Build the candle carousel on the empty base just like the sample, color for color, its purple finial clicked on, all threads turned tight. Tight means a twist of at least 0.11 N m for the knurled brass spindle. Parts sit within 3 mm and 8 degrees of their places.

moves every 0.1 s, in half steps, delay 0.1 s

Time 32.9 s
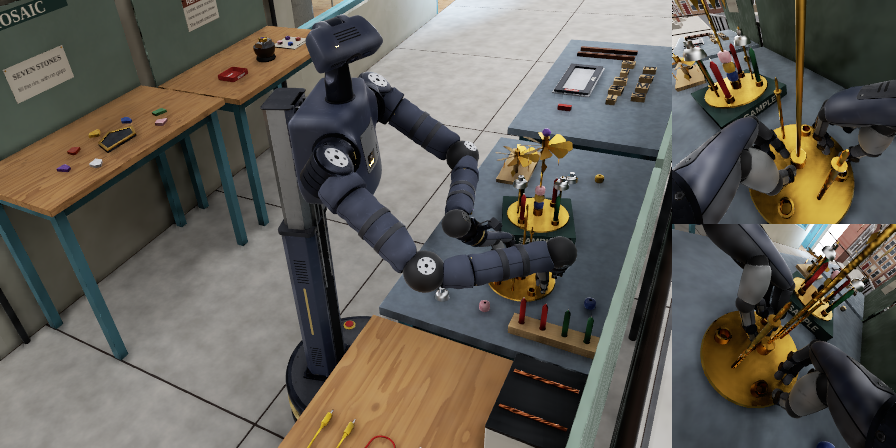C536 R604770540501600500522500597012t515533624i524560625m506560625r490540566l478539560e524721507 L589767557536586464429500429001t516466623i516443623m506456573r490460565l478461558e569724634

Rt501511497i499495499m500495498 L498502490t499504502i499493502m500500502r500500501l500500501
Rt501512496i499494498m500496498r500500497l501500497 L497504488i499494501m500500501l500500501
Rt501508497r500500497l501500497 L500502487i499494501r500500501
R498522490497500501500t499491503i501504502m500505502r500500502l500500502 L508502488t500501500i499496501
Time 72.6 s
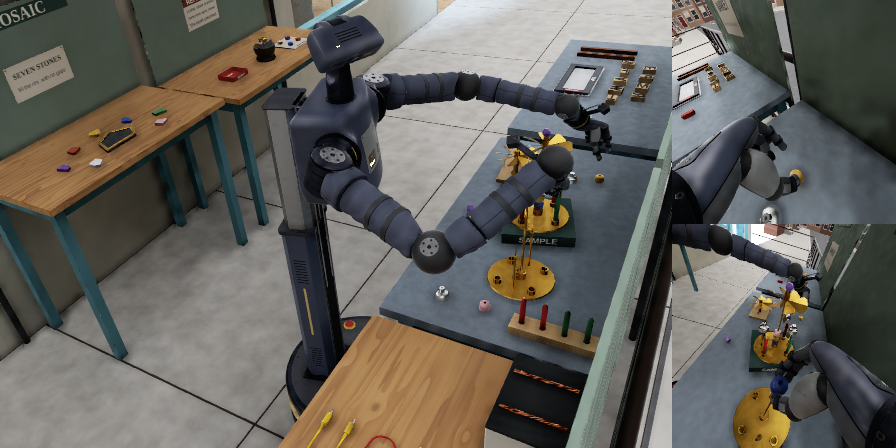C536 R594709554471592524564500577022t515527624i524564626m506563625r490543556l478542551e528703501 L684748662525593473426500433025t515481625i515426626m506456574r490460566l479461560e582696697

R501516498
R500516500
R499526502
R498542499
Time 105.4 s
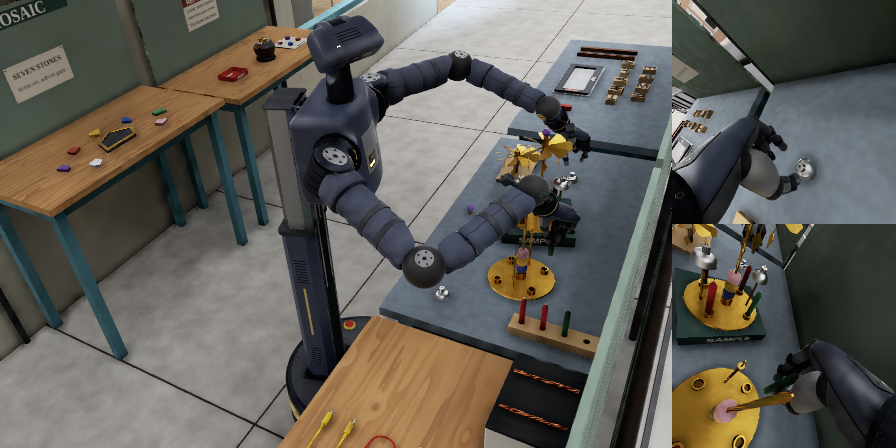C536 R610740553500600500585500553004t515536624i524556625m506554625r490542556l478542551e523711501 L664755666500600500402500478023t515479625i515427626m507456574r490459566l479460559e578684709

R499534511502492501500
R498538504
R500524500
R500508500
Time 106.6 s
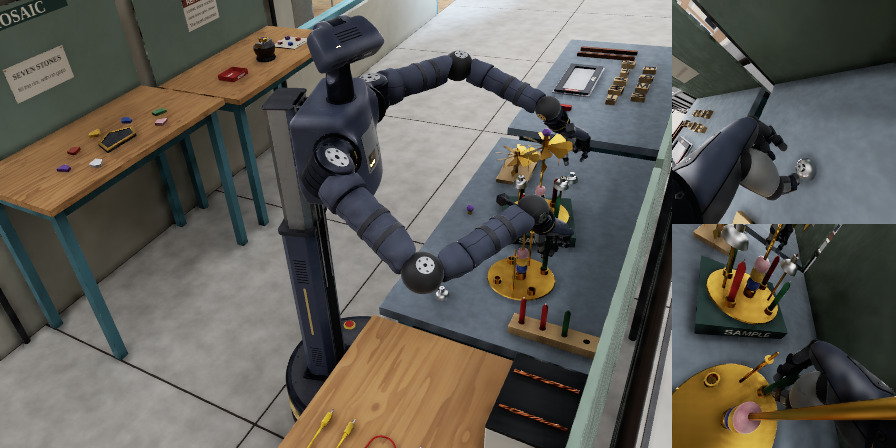C536 R609756556500600501580500561004t515536624i524556625m506555625r490542556l478542551e522718503 L664755666500600500402500478023t515479625i515427626m507456574r490459566l479460559e578684709

R498510499
hold
hold
L500500500
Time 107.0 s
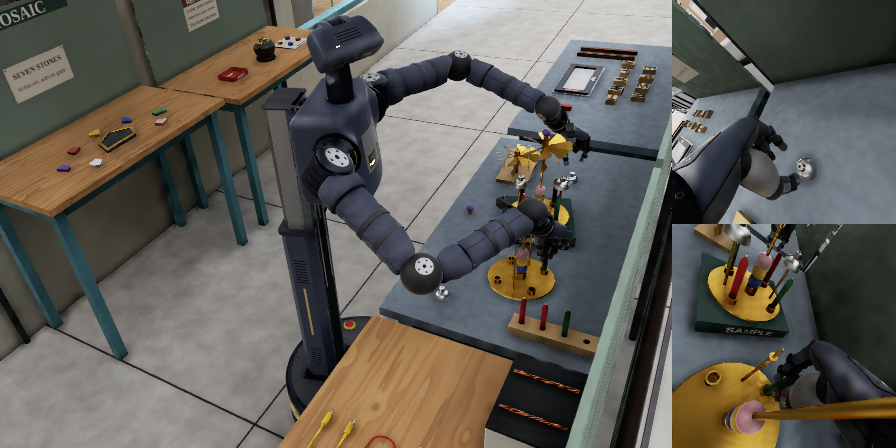C536 R609758556500600501580500561004t515536624i524556625m506554625r490542556l478542551e522719504 L664755666500600500402500478023t515479625i515427626m507456574r490459566l479460559e578684709

Rt502513496i498490497r500501500
R501508498t502518493i497488495m500494497
R501512498i497487495
R501516498t502519493m500493497
R499518497498500499500
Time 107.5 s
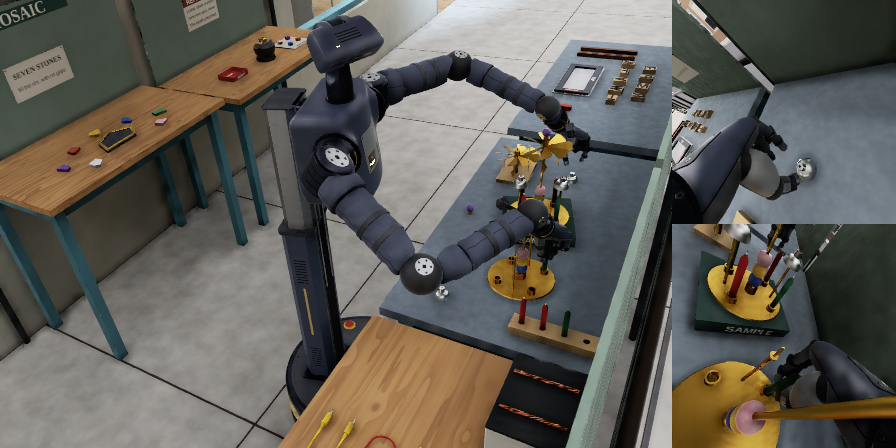C536 R610759556500600501579500561004t515537624i523555626m506554625r490543556l478542551e521719504 L664755666500600500402500478023t515479625i515427626m507456574r490459566l479460559e578684709

R499520497
R498518499500500500500
R498514499
hold
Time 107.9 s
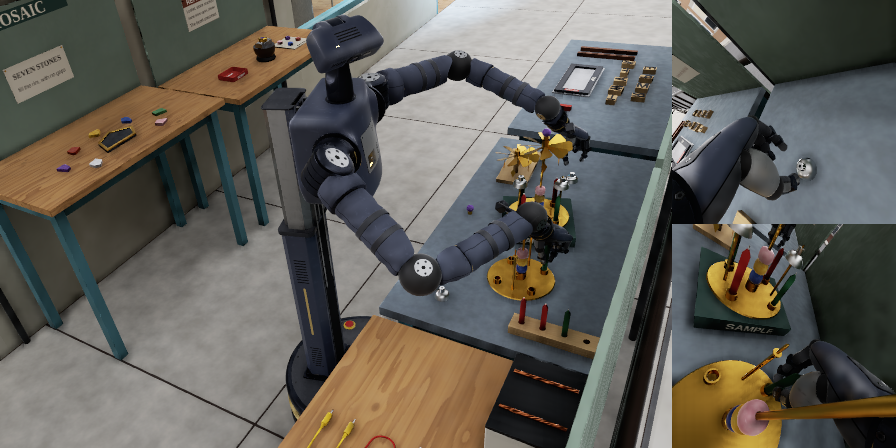C536 R610760556501600500579499561003t515537624i523555626m507554625r490543556l478542551e521720504 L664755667500600500402500478023t515479625i515427626m507456574r490459566l479460559e578684709

hold
R498506499500500500500t501510497i499493498m500497499
R498500499498498499500t500501500i500500501m500500501
Rt500498500i500501500m500501500
R500502500500498500500t500497499i499502499m500503499
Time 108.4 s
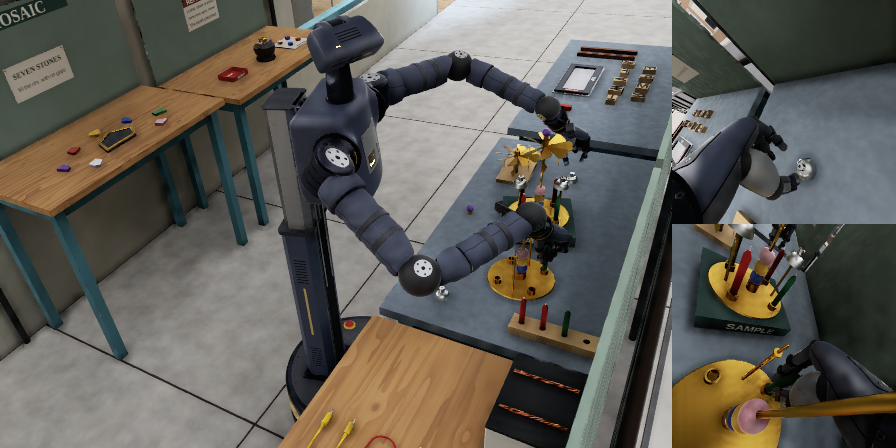C536 R610760556502600500579499561006t515535624i524557627m507555626r490543556l478542551e521720504 L664755666500600500402500478023t515479625i515427626m507456574r490459566l479460559e578684709

Rt500497499i500505499m500504499
R500498500500498500500t500492500i500510500m500510500r500499502l500499501
R500486500t500494501i500509500m500509501r500500504l500500503
R500474500t500497501i500504500r500499504l500499504
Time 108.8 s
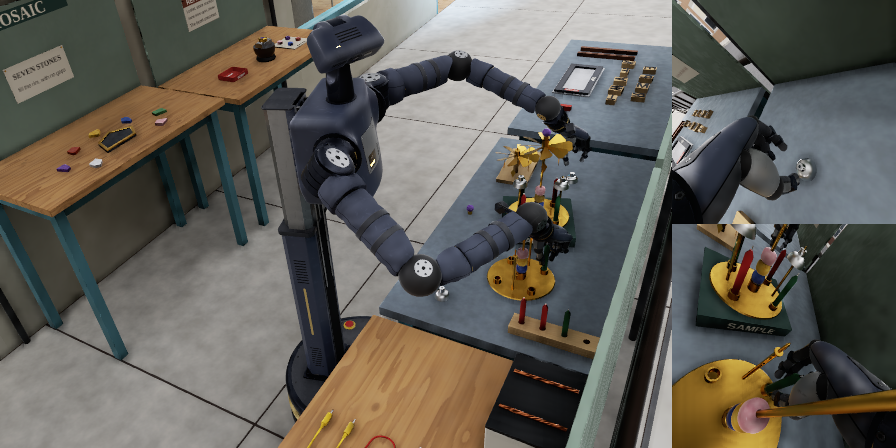C536 R609760556502600500578499562019t515530624i524564626m507562625r490542557l478541552e521720504 L664755666500600500402500478023t515479625i515427626m507456574r490459566l479460559e578684709

R500454500r500499503
R501440498r500497504l501498504e510470489
R499438493500498500500r500498504
R498450486500496500500l501499503
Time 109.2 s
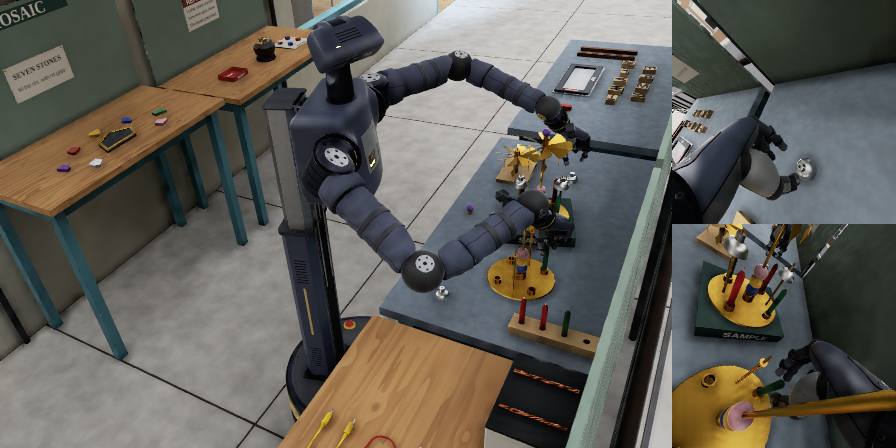C536 R610750556502600500578498562023t515528625i524566626m507566625r490540563l478540557e522716502 L664755666500600500402500478023t515479625i515427626m507456574r490459566l479460559e578684709

R496468465498490499500r500500502
R495482445498484499500r500500502l500500501
R492490419497478496500l500500501
R489494402495474496500
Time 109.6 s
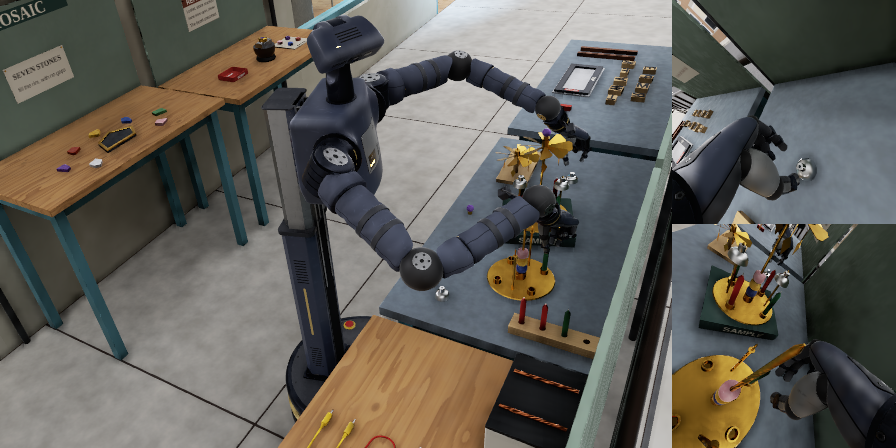C536 R609744547503600499572499569023t515528625i524566626m507566625r490540566l478539559e521712499 L664755666500600500402500478023t515479625i515427626m507456574r490459566l479460559e578684709

R487498397495472496500
R487498397495470496500
R488500395494470495500
R488500395494470495500
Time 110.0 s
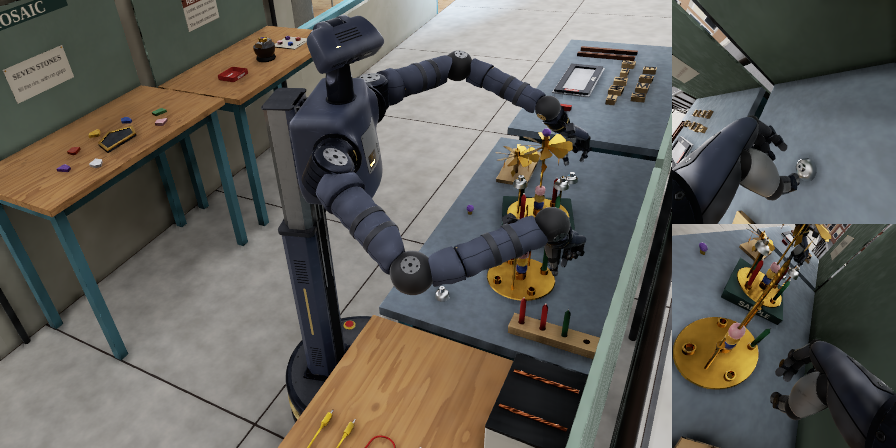C536 R606743525507600497556499583023t515528625i524566626m507566625r490540566l478539560e516710494 L664755666500600500402500478023t515479625i515427626m507456574r490459566l479460559e578684709

R489502397496470494500
R489504402496472494500
R490510418495476496500e511480501
R494514438497482496500e514482502
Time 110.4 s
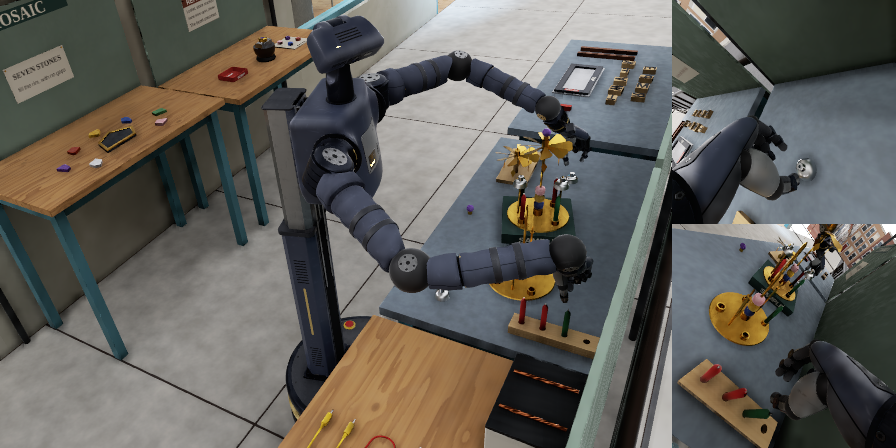C536 R603744503512599496537499593023t515528625i524566626m507566625r490540566l478539560e515707493 L664755666500600500402500478023t515479625i515427626m507456574r490459566l479460559e578684709

R496524463498488499500
R497528483
R500520496498498499500
hold
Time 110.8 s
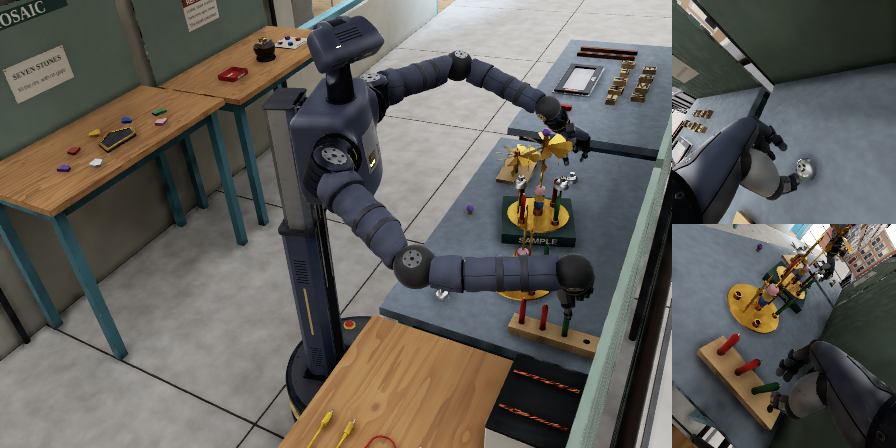C536 R603749496513599496530500595023t515528625i524566626m507566625r490540566l478539560e518705494 L664755666500600500402500478023t515479625i515427626m507456574r490459566l479460559e578684709

hold
hold
R500518500
R500536500499502502500
R500546500
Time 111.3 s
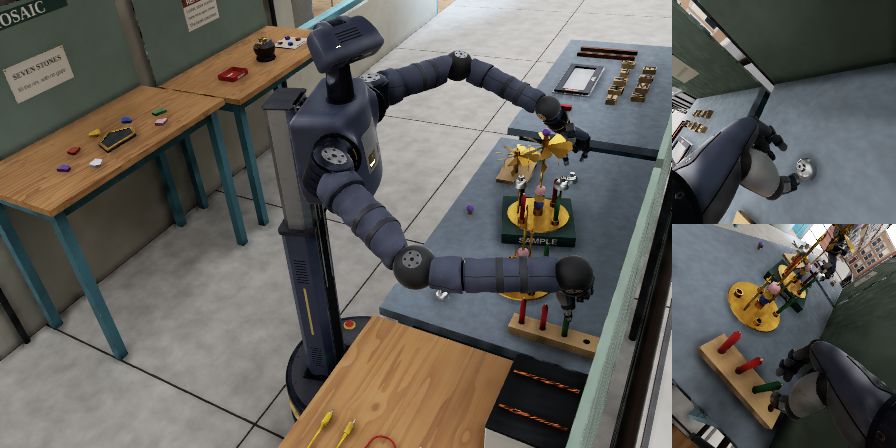C536 R603750496514599496530500595023t515528625i524566626m507566625r490540566l478539560e517706494 L664755666500600500402500478023t515479625i515427626m507456574r490459566l479460559e578684709

R500542500
R499532502
R499520502
R500510500
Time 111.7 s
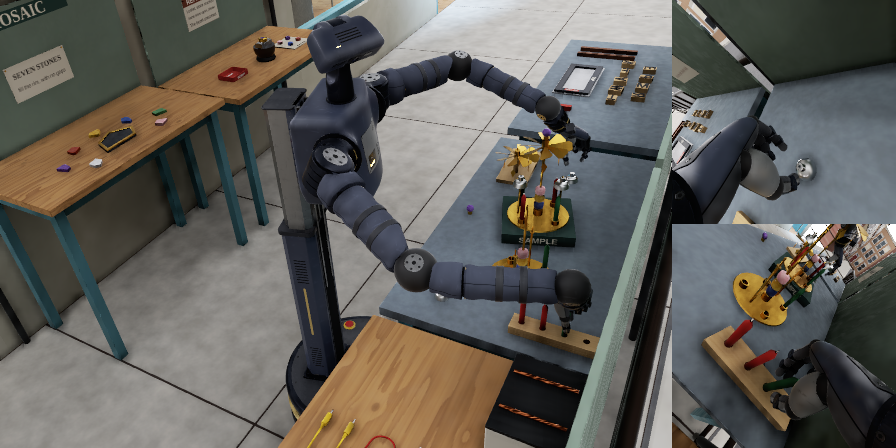C536 R603759496513599495531500595023t515528625i524566626m507566625r490540566l478539560e518709496 L664755666500600500402500478023t515479625i515427626m507456574r490459566l479460559e578684709

hold
R500500500
hold
Rt500505500i500495500m500495500
Rt500506500i500494500
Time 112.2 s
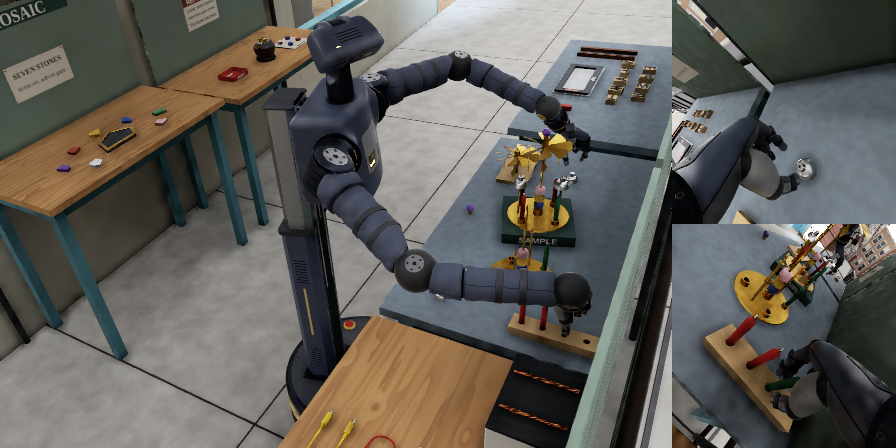C536 R603760496513599495531500595023t515528625i524566626m507566625r490540566l478539560e518710496 L664755666500600500402500478023t515479625i515427626m507456574r490459566l479460559e578684709

Rt500506500i500494500m500494500
Rt500505500i500494500m500494500
Rt500505500i500494500m500494500
Rt500505500i500493500m500494500
